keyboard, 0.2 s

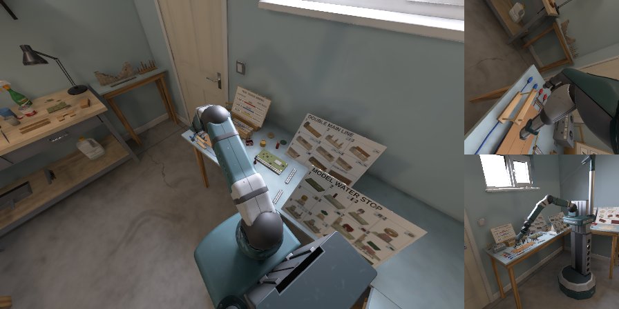R -222 752 767, 21 95 22, -73 0 68, 71, tips 15 -13 123, 15 103 125, 6 44 74. Base. Camera 858, 0 78 62, 100 0 0

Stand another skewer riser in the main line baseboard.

> f19 s1
